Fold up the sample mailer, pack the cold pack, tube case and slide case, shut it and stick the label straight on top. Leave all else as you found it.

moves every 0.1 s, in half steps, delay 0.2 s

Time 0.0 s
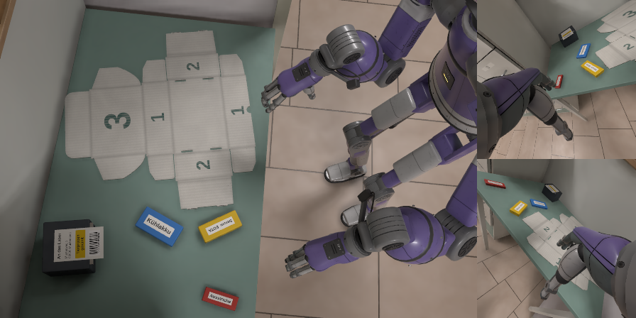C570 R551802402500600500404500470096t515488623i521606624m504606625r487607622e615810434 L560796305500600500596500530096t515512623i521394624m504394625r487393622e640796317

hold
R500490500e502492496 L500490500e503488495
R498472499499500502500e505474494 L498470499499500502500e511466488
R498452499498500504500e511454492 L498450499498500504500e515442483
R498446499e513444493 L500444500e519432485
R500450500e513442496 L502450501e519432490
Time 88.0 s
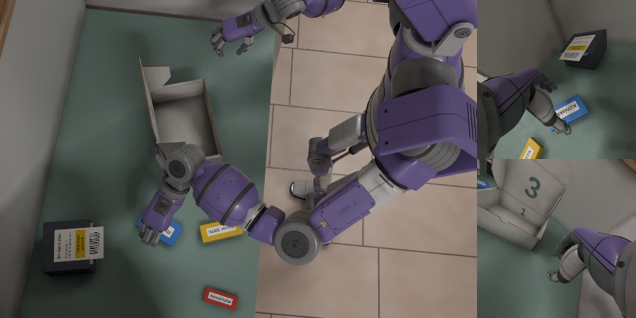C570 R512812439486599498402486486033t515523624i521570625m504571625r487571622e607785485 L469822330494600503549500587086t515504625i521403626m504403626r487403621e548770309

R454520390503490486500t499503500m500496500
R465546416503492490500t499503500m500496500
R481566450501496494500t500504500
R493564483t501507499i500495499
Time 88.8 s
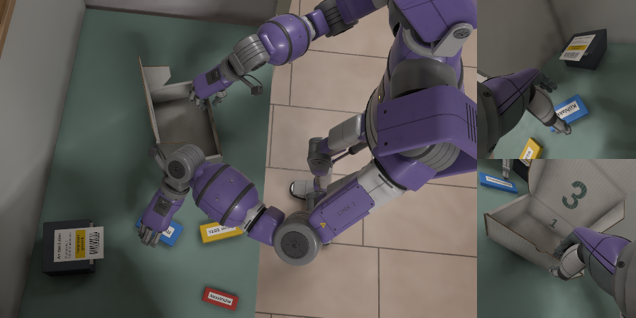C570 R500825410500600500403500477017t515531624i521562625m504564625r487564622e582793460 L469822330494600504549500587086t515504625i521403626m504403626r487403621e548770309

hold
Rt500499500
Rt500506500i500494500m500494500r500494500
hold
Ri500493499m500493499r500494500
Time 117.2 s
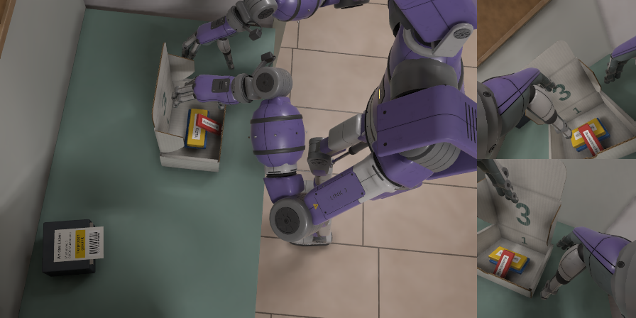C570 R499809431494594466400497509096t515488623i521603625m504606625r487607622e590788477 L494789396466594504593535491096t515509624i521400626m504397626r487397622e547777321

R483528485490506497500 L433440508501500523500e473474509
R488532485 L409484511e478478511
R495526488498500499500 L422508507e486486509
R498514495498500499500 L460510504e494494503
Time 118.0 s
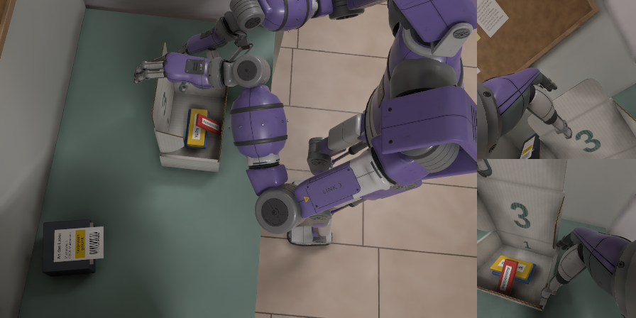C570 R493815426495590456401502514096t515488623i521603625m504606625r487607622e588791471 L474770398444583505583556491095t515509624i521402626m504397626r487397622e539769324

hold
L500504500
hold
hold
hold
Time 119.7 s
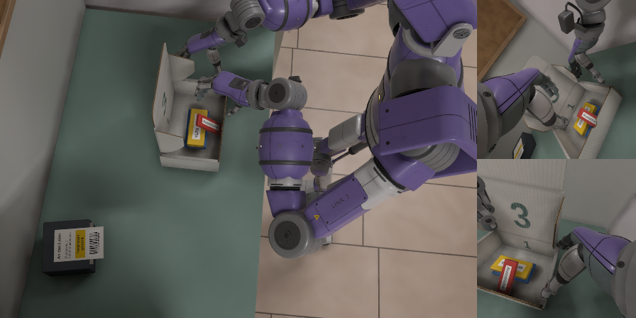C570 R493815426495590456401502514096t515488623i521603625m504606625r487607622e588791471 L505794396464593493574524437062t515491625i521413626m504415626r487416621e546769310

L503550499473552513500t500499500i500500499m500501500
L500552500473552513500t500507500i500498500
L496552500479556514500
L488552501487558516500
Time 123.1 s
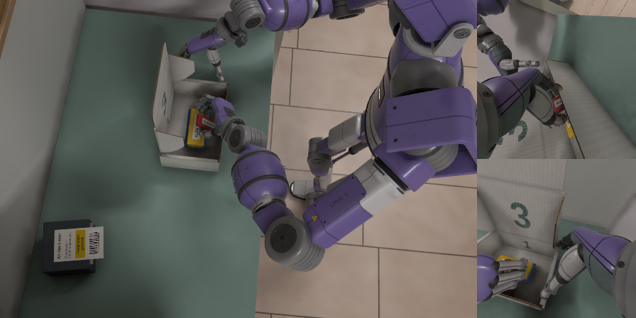C570 R493815426495590456401502514096t515488623i521603625m504606625r487607622e588791471 L497825397436577508489501401042t515482624i521424626m504425626r487423622e543760303

Li500502499m500502499r500506500
Lt500494498i500504498m500503498
Lt501487497i500506498m500503498
Lt501486497m500503499
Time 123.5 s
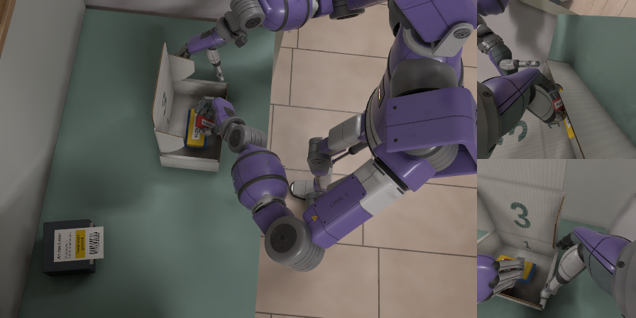C570 R493815426495590456401502514096t515488623i521603625m504606625r487607622e588791471 L497825397436577508489501401031t515478625i521431626m504432626r487433622e543760303

L497496501501498498500i500507499m500505499r500501500
L490482502499488493500t501487497i500508499e488488505
L481468501500474487500m500506498r500502500e482484509
L479470501499462481500i499508498r500501500e485492515
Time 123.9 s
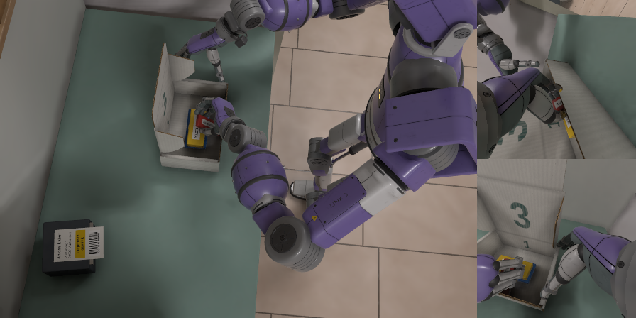C570 R493815426495590456401502514096t515488623i521603625m504606625r487607622e588791471 L497825397437577508489501401029t515476624i521431625m504431625r487436622e543760303

L481478497500456478500
L485486494503452477500
L488496494506450480500
L489500492507448483500
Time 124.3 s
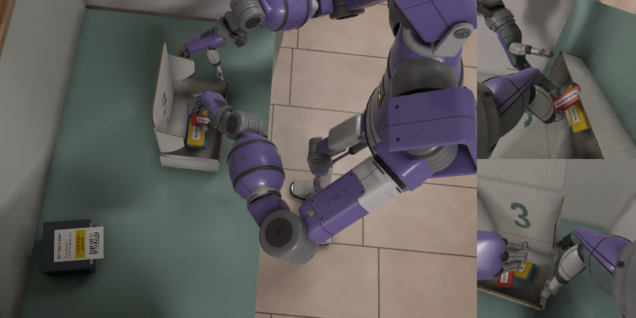C570 R493815426495590456401502514096t515488623i521603625m504606625r487607622e588790471 L493820396447585493514501401029t515476624i521431625m504432625r487437622e540758306

L491502491508448484500
L491502491508448484500
L491502491511450483500
L493504492515452485500e504516513
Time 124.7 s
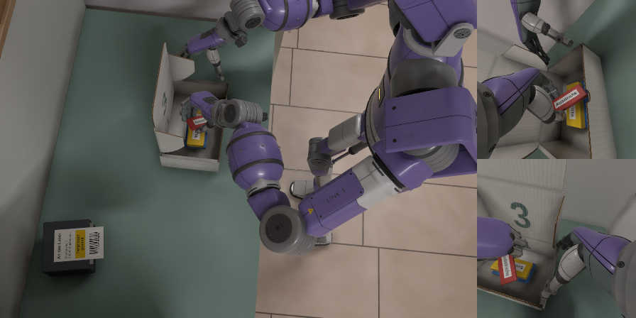C570 R493815426495590456401502514096t515488623i521603625m504606625r487607622e588791471 L492820394465592481550501413029t515476624i521431625m504432625r487437622e541763311

L496508491519450485500e508518511
L497508492519450485500
L497508492521452486500
L500510491520452488500
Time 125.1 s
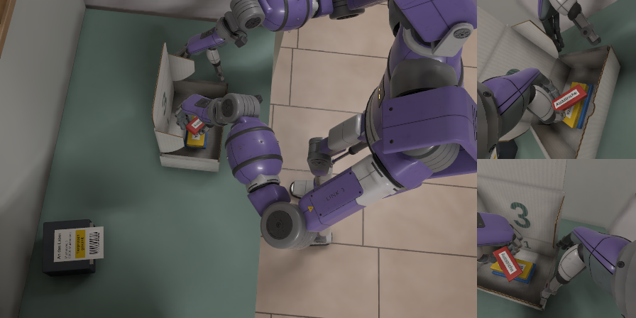C570 R493815426495590456401502514096t515488623i521603625m504606625r487607622e588791471 L491821392483597482578502437029t515476624i521431625m504432625r487437622e542767314

L503512490519452490500
L506512492520450492500
L507512495518452496500
L506508497510470498500
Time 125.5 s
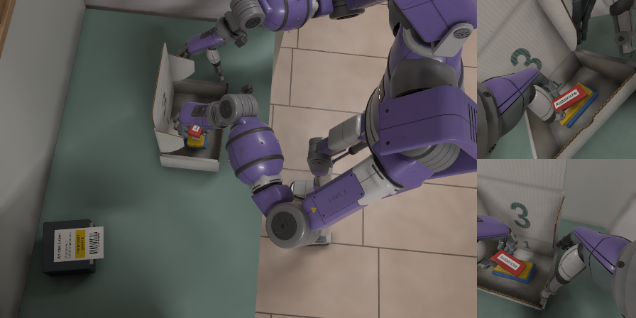C570 R493815426495590456401502514096t515488623i521603625m504606625r487607622e588791471 L492823391497600493595500468029t515476624i521431625m504432625r487437622e546773316

hold
L500500500
hold
L500500500502500501500
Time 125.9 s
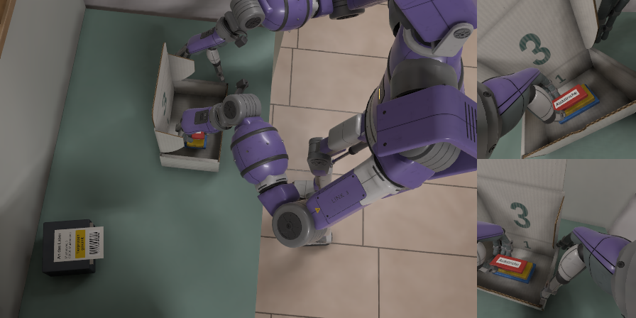C570 R493815426495590456401502514096t515488623i521603625m504606625r487607622e588791471 L493825390500600501600500491029t515476624i521431625m504432625r487437622e549777318

L498506499511504501500e505496482
L499512497517508502500
L499510497512506502500
L501504498506502501500
L500500500
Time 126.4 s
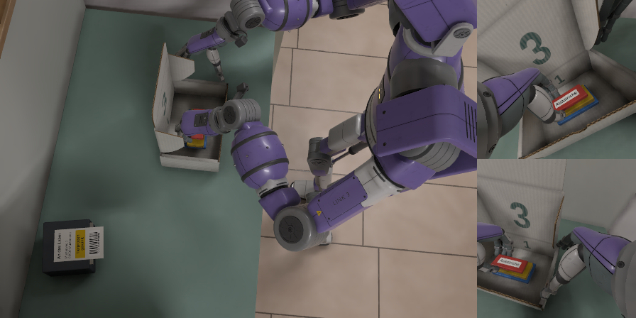C570 R493815426495590456401502514096t515488623i521603625m504606625r487607622e588791471 L492826390499600507599502488029t515476624i521431625m504432625r487437622e550776315

hold
Lt500490498i500506499m500504500
L500502500t500497500i500502500m500501500
L500504500t500501500i500499500m500499500
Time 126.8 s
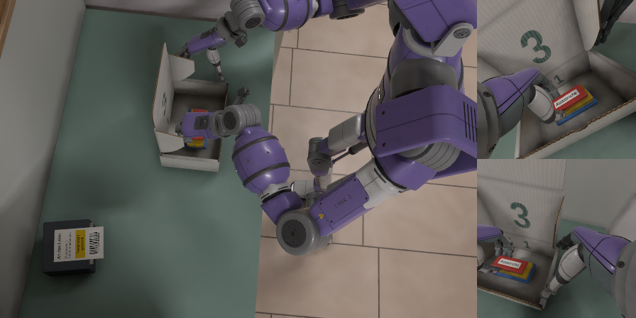C570 R493815426495590456401502514096t515488623i521603625m504606625r487607622e588791471 L493826390499599510599502487029t515476624i521431625m504432625r487437622e551777314

L500504500t500501500i500499500m500499499r500498500
L500504500t500501500i500498500m500498500r500497500
L500500500t500502500i500498500m500497500r500496500
L502490501t500506500i500494500m500494500r500493500
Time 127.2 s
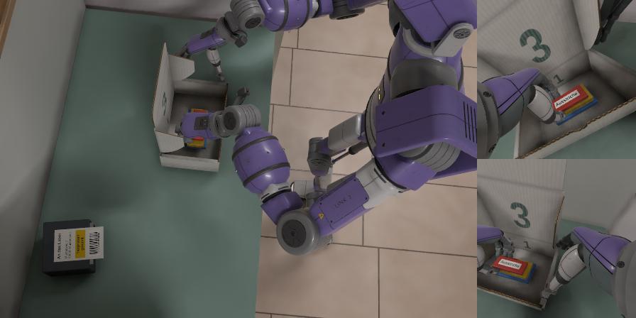C570 R493815426495590456401502514096t515488623i521603625m504606625r487607622e588791471 L493827390499599510599502487032t515478624i521430625m504431625r487437622e552777314

L504450505498498504500t500511500i500489500m500488500r500488500
L509408509495496509500t500515500i500485500m500485500r500483501
L515388519492494520500i500488500m500487500r500486501e476484512
L520390526490494533500m500493500r500488500e474488525
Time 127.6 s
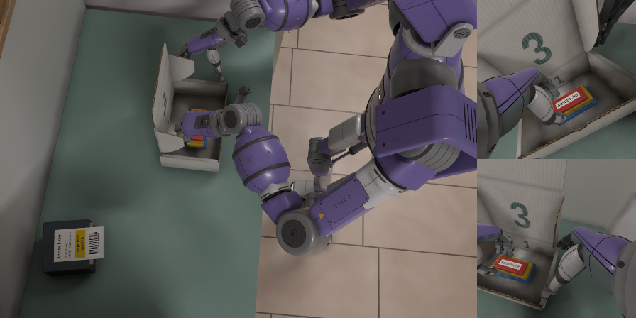C570 R493815426495590456401502514096t515488623i521603625m504606625r487607622e588791471 L493823391498600510599503488044t515483624i521424626m504424625r487429622e551776314

L520388526491496538500r500493499e475490527
L514386521496498538500e476488524
L501386512500498538500e474480516
L487390507503500538500e475476509
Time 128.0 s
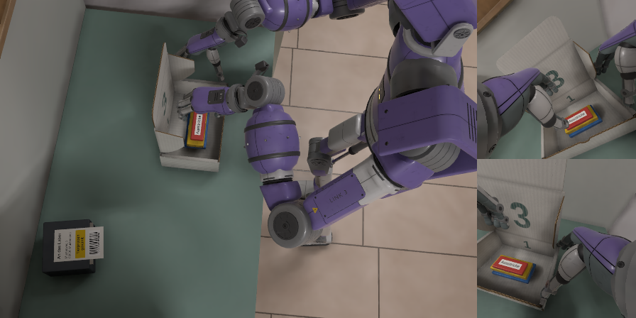C570 R493815426495590456401502514096t515488623i521603625m504606625r487607622e588791471 L496799395477597504597523491068t515495624i521412626m504412625r487412622e546774318

L468398506504500536500e472472506
R500500500 L447412506504500531500e472468506
L421454509501500519500e477472506
L408492508e483480507
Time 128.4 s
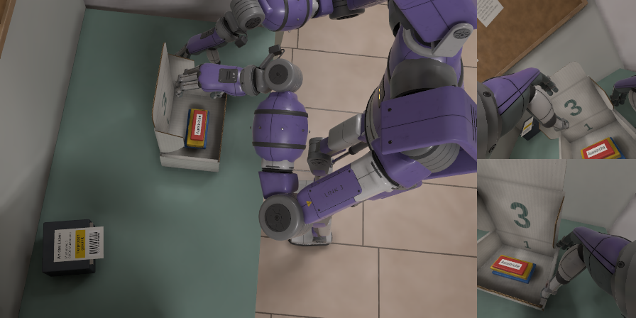C570 R493815426495590456401502514096t515488623i521603625m504606625r487607622e588791471 L492776397452587505587549492068t515495624i521412626m504412625r487411622e540769320

L436508505
L477506501
L497502501
hold
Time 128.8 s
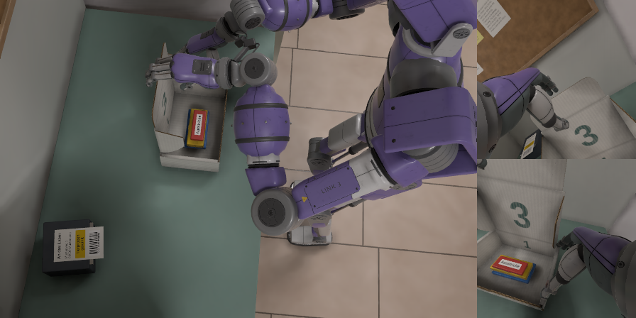C570 R493815426495590456401502514096t515488623i521603625m504606625r487607622e588791471 L476770398445583505583555492068t515495624i521412626m504412625r487411622e537764322

hold
hold
hold
L500502500
hold
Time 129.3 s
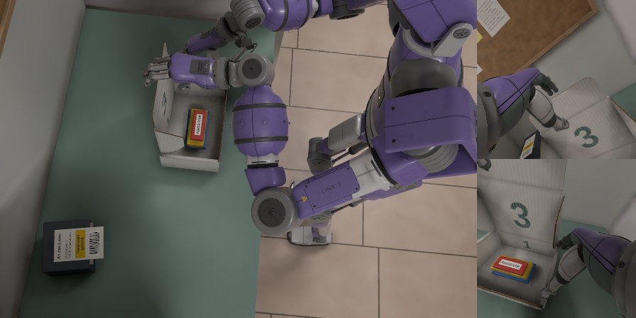C570 R493815426495590456401502514096t515488623i521603625m504606625r487607622e588791471 L476770398445583505583556492068t515495624i521412626m504412625r487411622e537764322

hold
hold
R506510501 L487534502500500504500t500502500i500497500m500498500r500498500
R511522501500498500500 L476566503501500507500
R509534500 L467578503502498517500i500498500m500498500e522530500
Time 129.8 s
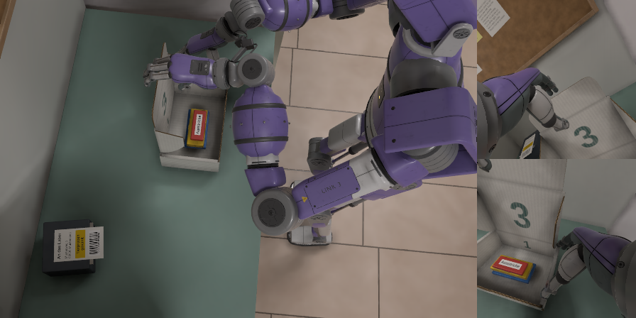C570 R493815426495590456401502514096t515488623i521603625m504606625r487607622e588791471 L476771398445583505583556492068t515495624i521412626m504412625r487411622e537764322

R503536499 L464564504502500526500
R503530499i500503499 L481542501502500530500
L500526500503500529500
Ri498504499 L505516498503500529500
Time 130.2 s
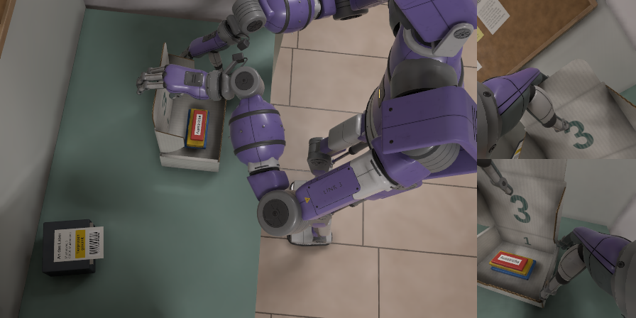C570 R494819426494590456401500514096t517486623i522603625m504606625r487607622e590791471 L469783399435576505575565493073t515497624i521408625m504410625r487409622e541770322

Rt496502501 L504516497501500528500i500502500
Rt495502501i497503499 L504516497500500530500
Rt494502501 L504518497502500530500i500503500e512516502
Ri496504498 L508524497502500530500r501500500
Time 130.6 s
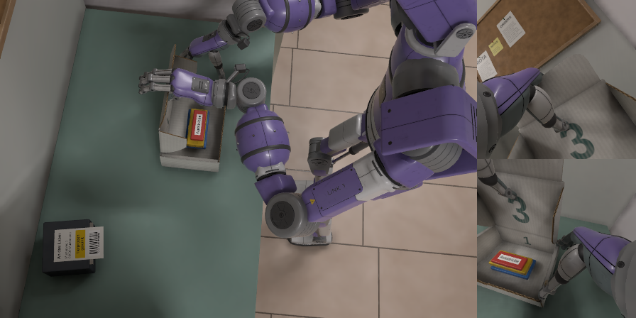C570 R495819426495589455401501513096t518487623i523605625m504606625r487607622e590791471 L470784399421560507560580495074t514497624i521408625m504409625r487409622e545774322

Rt493503501 L511526497500498527500t501500500
Rt492503500i496502499 L508520497501498516500i500503501
L500508500501500507500
Rt491504501 L496504500
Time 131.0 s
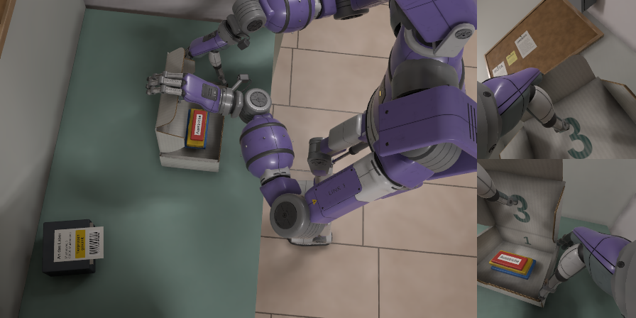C570 R495819426495589455401501513096t518487623i522606624m504606625r487607622e590791471 L473786399410544508544590496073t515497624i521409625m504409625r488409621e548778322

Ri496501499 Lr499500500
Rt491505501
Rt491505501 Li501500500
Rt491506501
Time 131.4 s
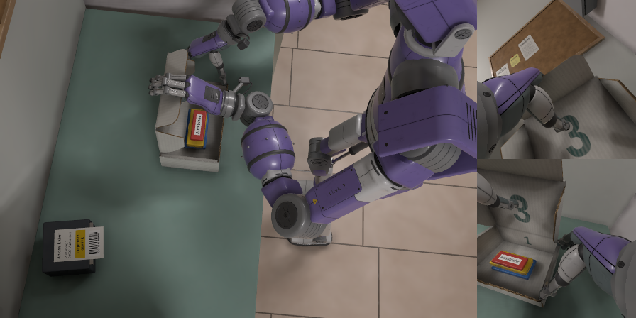C570 R495819426495589455401501513096t517486622i521607624m504606625r487607622e590791471 L473787399409541509541591497072t515497624i521411626m504409625r488409621e549778322

Rt490506501i497500500
L501508498499498506500t500505500i500494500m500495500r500495500
R503524499i498499500 L513518496501498519500i500493500
R503522499t490506501i498498500 L518530496502500526500i500493499
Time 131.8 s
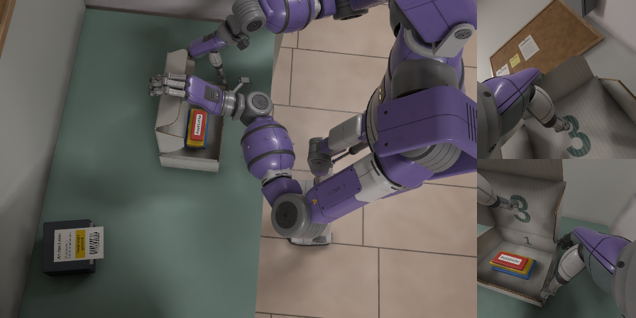C570 R495819426495589455401501513096t517487623i520607623m504606625r487607622e590791471 L473787399409540509540591497072t515497624i522410626m504409625r487409622e549778322

Ri498496501 L508538497503500529500
Rt490506501i498494502 L496540500502500526500i499499500
Rt490507501i498491503 L487544500501500519500
R503524499501498498500i498490503 L484536501i499502500
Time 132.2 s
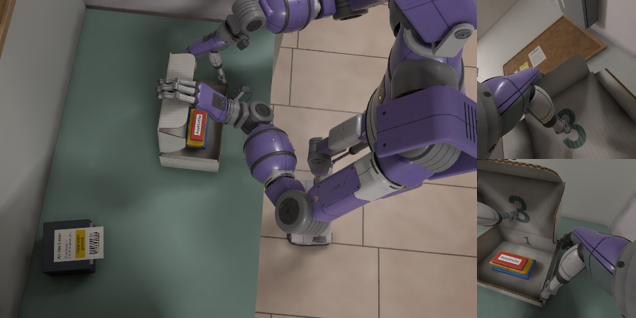C570 R494819426495589456401502514096t515487623i520607623m504606625r487607622e590791471 L476792398403524509523597498084t515502624i522401625m504405625r487404622e551781324

Ri499489503
R504524500i499489503 L494504499498498490500i500503500
Rt491508501i499488503 L496490500497498471500i500504501r501503501e496490473
Ri499487503 L497482501495498457500i500505501r501504501e495484461
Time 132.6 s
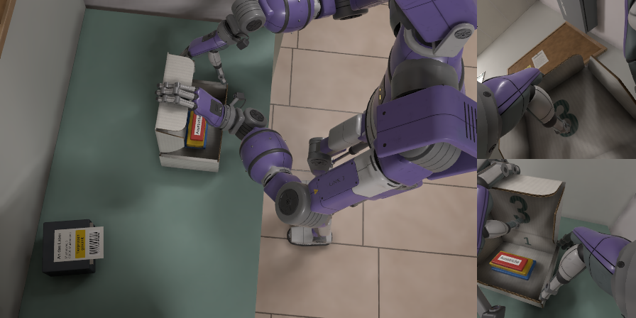C570 R494819426495589455401501513096t515486622i520605624m504606625r487607622e590791471 L475796399402518510518598498086t515502624i521401624m504402625r487401621e552783330

Ri499486503 L499478502495500450500m501502500e494484463
Rt492509501i499487503 L501482503495500448500i500503501m500501500r500501500e491484473
Rt493509502 L504490502495500448500e489484483
L507496499495500450500r500499500e486484488
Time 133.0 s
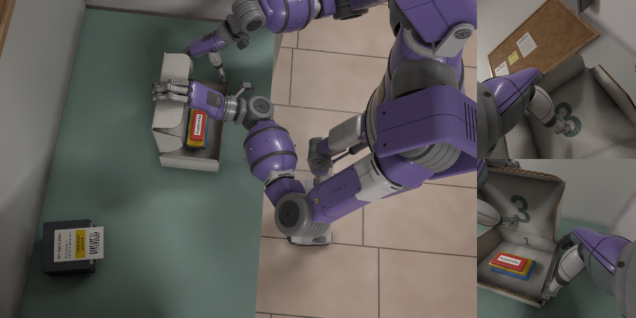C570 R494819426494589455401501514096t512487622i521604624m504606625r487607622e590791471 L475794399412547508547588496082t515502624i521405625m504404625r488405622e551780323

Rt498508502 L512498499496502451500
Rt504500501 L514498498501504451500i501499500m500499500
Rt507494499i497488503 L518500500504506450500e480476490
Rt508493499 L530498500503506447500e479474493
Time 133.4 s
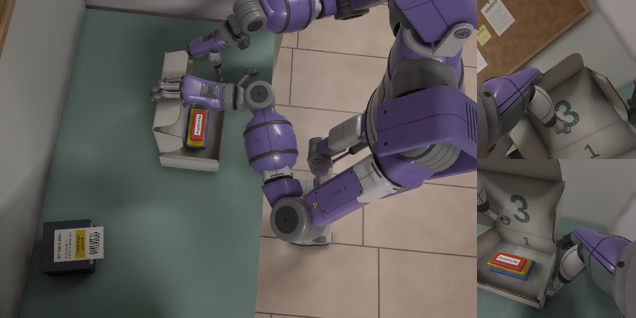C570 R494819426493589456401499514095t507495624i522604625m504606625r487607622e591791471 L478793399435575508575566493083t515502624i521404626m504405625r488404622e548777320

Rt508493499 L549496496498504447500e480480499
Rt509494499i496489502 L565496493495504448500i500505501e485486503
R505520494501500489500t509494499i496489502 L573500490493506449500i500506501e488488501
Rt509494499i495489502 L574504489493510449500i500505500e492488498
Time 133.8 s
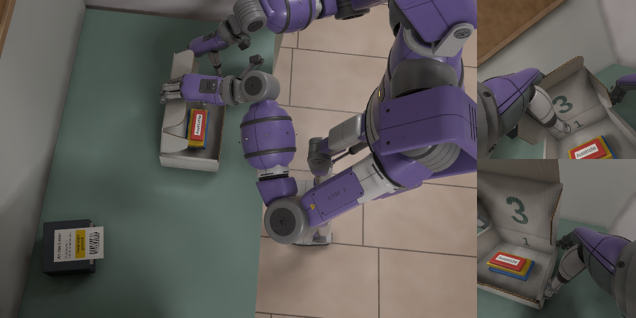C570 R494819427492589456401498513096t510491624i523603625m504606625r487607622e591791472 L487792398466594510593535491085t515502624i521401625m504404625r488403622e544772319

Rt508495499 L568514486492516451500i500504500m500501500
Rt509496499 L557524487493518458500m500502500
L539536491492516467500
Ri495491502 L514542494
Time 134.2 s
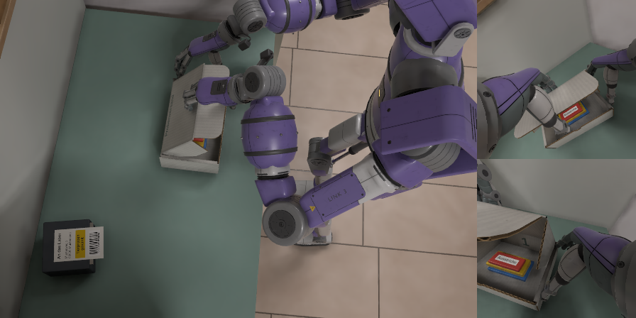C570 R494819426492590456401498513096t515486622i522601626m504606625r487607622e591791471 L504794396501600506598500481084t515502624i521404625m504403625r488403622e543770318

Rt506499500 L489546499500500500500i500503501
L470544500503492515500
Rt506500500i495491501 L462542500505486525500
Rt505500500i495492501 L459536501504488522500i500499500m500499500
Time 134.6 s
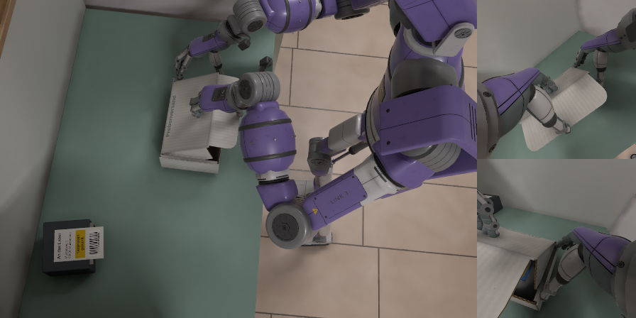C570 R494819426493590456401498513096t516486622i521601626m504606625r487607622e591791472 L506802395509599504597492477082t515503624i521407626m504405625r488403622e545772317

Rt503501501 L453532503503494508500
Ri496492501 L457526505501500498500t500496501i500498500
Rt500502501 L473514504t501494502
Rt498502501i497491502 Lt502492502
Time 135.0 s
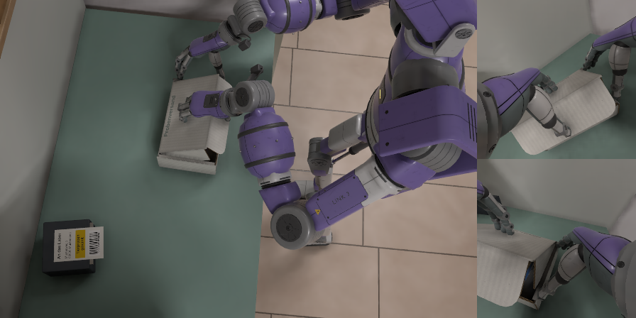C570 R494819426493589456401498513096t520486622i520601625m504606625r487607622e591791471 L497809395499600507599502483087t514507623i521406626m504404625r488403622e548775317

Rt497502501i497490502 Lt502492502i500499500
Rt497502501 Lt502488502i500503500m500503500r500505500
Rt496502501i498490502 L490506502500504500500
R505522498502500492500 L479512498499510497500
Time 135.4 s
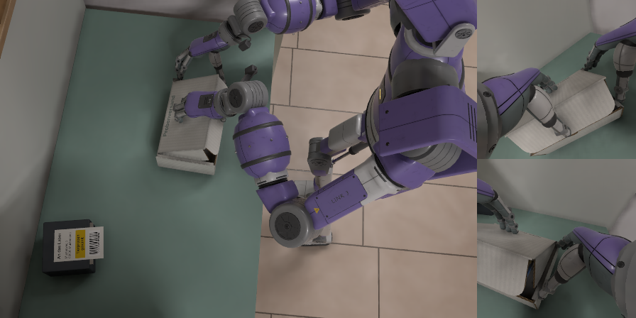C570 R494819426492589456401498513096t519487623i520602625m504606625r487607622e591791471 L495810396499600507598502483088t514507624i521404626m504404625r488404622e547774318

R505524498501500494500 L480520494500508500500t501492501
Rt499499500 L496528491503500508500t499493501e513506484
L515530492503496511500t498493501
R504520497501500489500 L524524492499498502500m500501501
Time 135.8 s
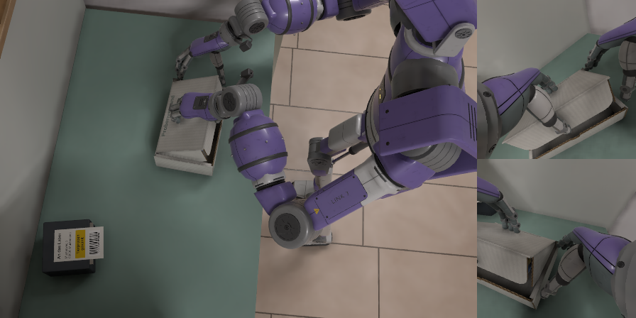C570 R494820426491589456401496514096t515489623i521601625m504606625r487607622e592792471 L493811395499600507598503478082t515504624i521407626m504405625r488408622e546774317

L526520493497502492500t499495501r500500499
Ri497490502 L527518496497504485500t501493501r500501500
R506508497501502489500 L523518499496506482500t501493501i499505501m500508500
R511480497501506489500 L512518502497504485500t501494500i499504501r500498501
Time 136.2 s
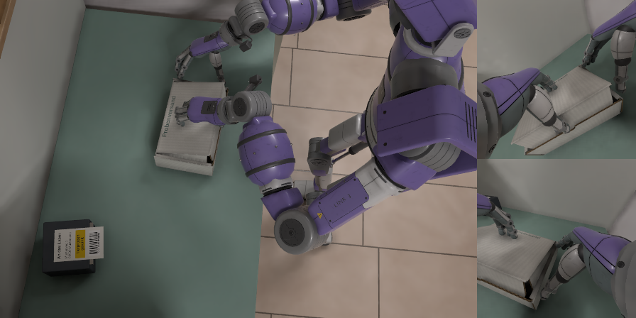C570 R494820426490589456401496514096t515488623i521601626m504606625r487607622e592792471 L497815394496600508597506478083t514500625i521404625m504399625r488407621e550775314

R511454501500508491500 L502514501498502490500t500506499i500497500m500503500r500497500
R509444509i501502500 Lr500497500
R504470509i503511498
R500492504499500497500i503512497 L502506501
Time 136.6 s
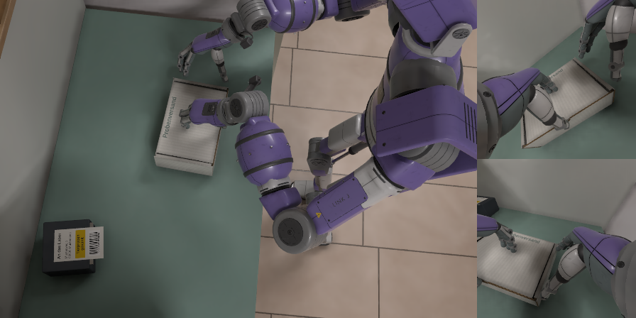C570 R496813427492590457402500519096t515488623i518592627m504606625r487607622e591792471 L499817394504600506597497476077t515497625i521407626m504404625r488405622e549776315

R500502500i502508498 Lm500500501
hold
R500500500i500503499 L500500500500500500500m500500501
hold
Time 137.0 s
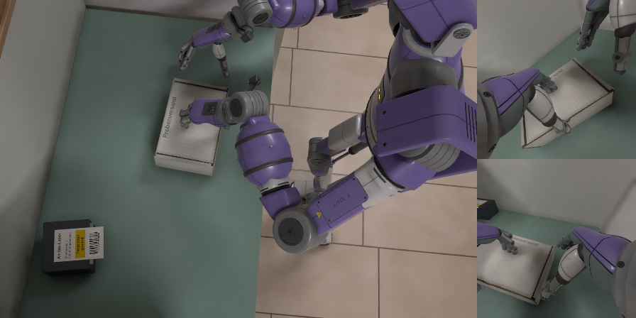C570 R496811428493590457402501519096t515488623i521604625m504606625r487607622e590791472 L499817394504600506597497476083t515502625i521404626m504404625r488404622e549775315

hold
hold
hold
R500502500502498501500t500503501 L497498494499500502500i500499500
R501496498512490502500t500510501i500494501m500494500r500494500 L482478466500496513500t500495500i500504500m500506500r500505500
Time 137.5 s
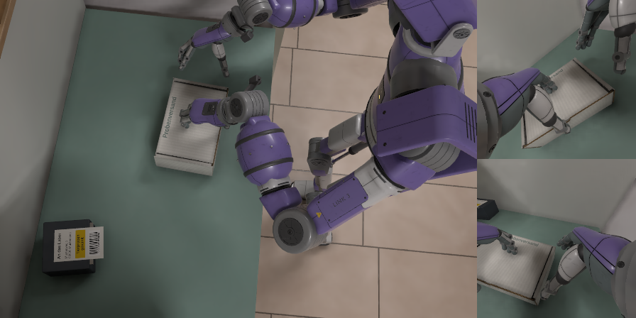C570 R496810428493590457402501519096t515488623i521606624m504606625r487607622e590791472 L499817394504600506597498476083t515502625i521404626m504405626r488404622e549775315

R503490495524482501500t500515501i500489501m500488500r500488500 L463458433500492525500t500490500i500510500m500511500r500511500
R502488492530478502500t500513500i500488501m500488500r500488500 L450462406500488534500t500490500m500511500r500511500
R504488493532476503500t500511500i500488500m500488500r500488500 L442478395500488538500t500490500i500509500m500512500r500511500
R503488495532474503500t500512500i500488500m500488500r500488500 L438490389500488543500t500490500i500510500m500512500r500512500e548478426
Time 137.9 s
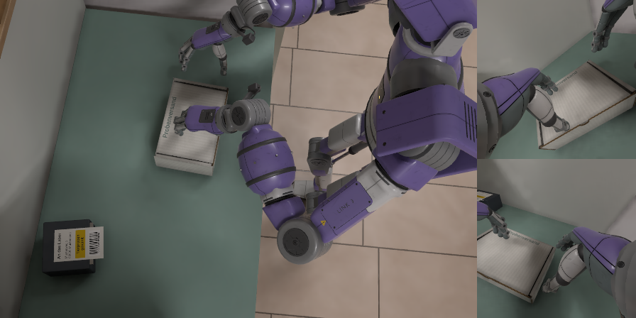C570 R497809427495594467401498510082t515500625i521597625m504598625r487598622e588790473 L494811385491599505597510479069t515496625i521411626m504412626r488411622e551773309

R503488495530476502500t500514500i500489500m500488500r500488500 L439496392498486542500t500491500i500510500m500505500r500511500e546480438
R503488495530476502500t500512500i500489500m500488500r500488500 L439502387497486544500t500491500i500509500m500506500r500505500e548488451
R503490495529478501500t500510500i500488500m500488500r500488500 L440508390499488545500t501493499i500504499m500505499r500503500e548498464
R503496495518486500500t500509500i500488500m500488500r500488500 L439512392500488543500t500501500i500503500m500503500
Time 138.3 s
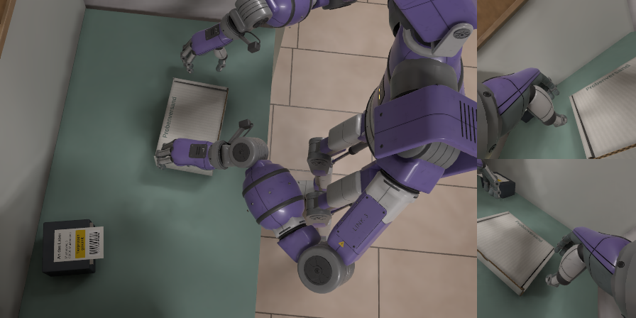C570 R497807427496599489401495491053t515515624i521583626m504583625r487583622e582786476 L479808361461592502591539489046t515484625i521423626m504423626r488425622e560769294

R501498498t500509500i500488500m500488500r500488500 L436510390500486543500t500500499i500502500m500501500
Rt500509500i500487500m500488500r500488500 L436510390499486545500t501488498i500509499m500503499e529526509
Rt500510500i500494500m500494500r500495500 L441512397498486542500t500498500i500501500m500500499e517530520
Rt500504500i500494500m500494500r500494500 L465510437499492524500i500498500m500499500e507522517
